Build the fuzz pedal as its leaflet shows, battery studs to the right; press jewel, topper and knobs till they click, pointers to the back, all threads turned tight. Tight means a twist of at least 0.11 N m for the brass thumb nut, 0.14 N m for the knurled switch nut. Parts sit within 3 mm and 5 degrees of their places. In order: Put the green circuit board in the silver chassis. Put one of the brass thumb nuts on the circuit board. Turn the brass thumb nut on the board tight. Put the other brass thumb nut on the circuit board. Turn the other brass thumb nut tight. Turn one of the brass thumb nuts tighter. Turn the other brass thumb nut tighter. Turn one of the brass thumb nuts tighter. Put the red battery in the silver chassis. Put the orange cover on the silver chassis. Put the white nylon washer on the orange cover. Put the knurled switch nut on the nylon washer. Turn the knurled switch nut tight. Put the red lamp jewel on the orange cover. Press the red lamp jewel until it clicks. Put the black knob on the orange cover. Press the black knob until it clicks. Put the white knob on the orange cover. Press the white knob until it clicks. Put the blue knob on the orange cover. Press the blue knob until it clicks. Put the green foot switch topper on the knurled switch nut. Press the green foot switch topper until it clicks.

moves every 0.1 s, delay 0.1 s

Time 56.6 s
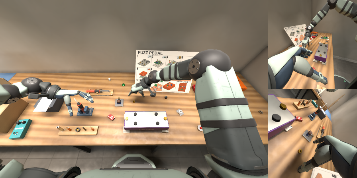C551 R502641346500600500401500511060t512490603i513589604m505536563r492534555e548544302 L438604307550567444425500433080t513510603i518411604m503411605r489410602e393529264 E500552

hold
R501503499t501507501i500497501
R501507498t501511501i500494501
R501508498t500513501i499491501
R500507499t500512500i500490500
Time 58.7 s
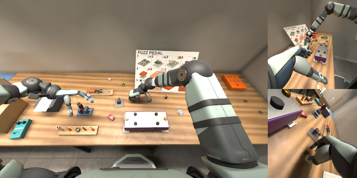C551 R498656345500600499400500510007t513525604i513554604m505537561r492534554e545557306 L438604306550567444425500433080t513510603i518411604m503411605r489410602e393529264 E500552

Ri499506501
hold
Rt500499500
Rt500504499i500499500
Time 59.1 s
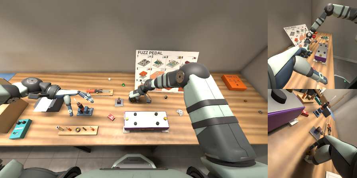C551 R498658345500600499400500510016t513520605i513559605m505537562r492534556e545557306 L438604306550567444425500433080t513510603i518411604m503411605r489410602e393529264 E500552

Rt500507499i500496500
Rt500506500
Ri500496500
Rt500503500i500496500
Rt500504500i500496500
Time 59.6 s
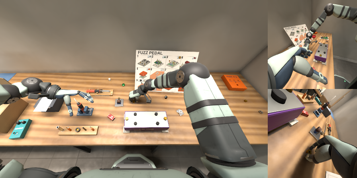C551 R498657345500600499400500510007t513526605i513555605m505537562r492534556e545557306 L438604306550567444425500433080t513510603i518411604m503411605r489410602e393529264 E500552

Rt499504500i500496500
Rt499500500i500499500
Rt500504499i501495499m500500499r500500499
Rt501508497i501491497m500500497r500500497
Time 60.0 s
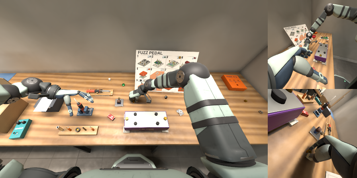C551 R498657345500600499400500510005t512527605i513553605m505537562r492534555e545557306 L438604307550567444425500433080t513510603i518411604m503411605r489410602e393529264 E500552

Rt501510497
Rt501511497i501490497m500500497
Rm500500497r500500498
Rr500500498
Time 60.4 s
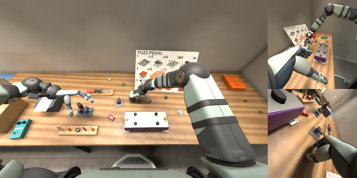C551 R498657345500600499400500510003t513529604i513552605m505537558r492534552e545557306 L438604306550567444425500433080t513510603i518411604m503411605r489410602e393529264 E500552

Rm500500497r500500498
hold
R501497499m500500498r500500498
R501494499m500500498
R501491499
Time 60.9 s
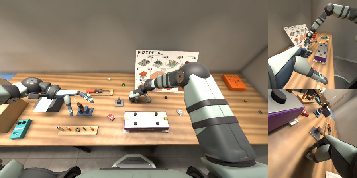C551 R498657345500600499400500510003t513529604i513552605m506537555r492534550e545556306 L438604306550567444425500433080t513510603i518411604m503411605r489410602e393529264 E500552

R501488499m500501498r500501498
R502482499
R506476498500501500500
R518473496500503500500
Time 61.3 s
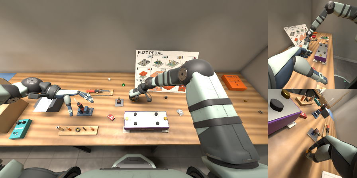C551 R499649345500600499401500510004t513529604i513552605m506538553r492535548e546550304 L438604306550567444425500433080t513510603i518411604m503411605r489410602e393529264 E500552

R532474493500505500500t502509497r500501499
R542478491500506500500
R547483491500507500500
R547487491500507501500
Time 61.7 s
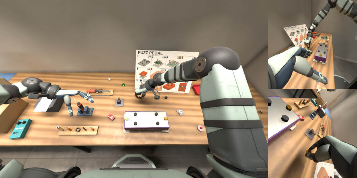C551 R513640343500600500402500518004t514529604i513552605m506538553r492536547e555538299 L439604307550567444425500433080t513510603i518411604m503411605r489410602e393529264 E500552

R546490491500507500500
R541498491500507500500
R534504492500505500500
R526507495500504500500
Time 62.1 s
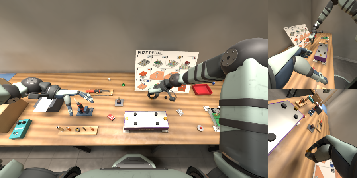C551 R531638339500600500404500528004t514529604i513552605m506538553r492536547e565535295 L438604307550567444425500433080t513510603i518411604m503411605r489410602e392529264 E500552

R518506497
R509503497500501499500
R503500498
hold
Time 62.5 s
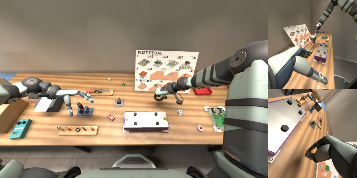C551 R537640338500600500405500531004t514529604i513552605m506538553r492536547e567535295 L438604307550567444425500433080t513510603i518411604m503411605r489410602e392529264 E500552

Rt500509497i502490497
hold
hold
R500500499
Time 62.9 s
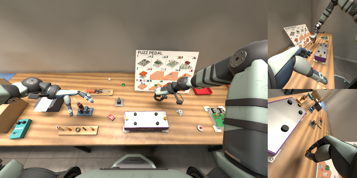C551 R537640338500600500405500531004t514529604i513552605m506538553r492536547e568535295 L438604307550567444425500433080t513510603i518411604m503411605r489410602e392529264 E500552

hold
hold
hold
B499497500
B496490500
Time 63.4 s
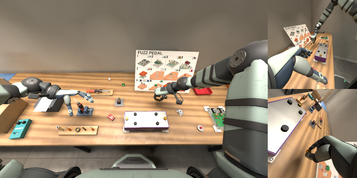C551 R537640338501600500405501531004t513529604i513552605m506538553r492536547e568535295 L438605307550567444425500433080t513510603i518411604m503411605r489410602e393529264 E500552

R502499499500500501500 B493479501
R504499498 B489468501
B485458501
B482450501
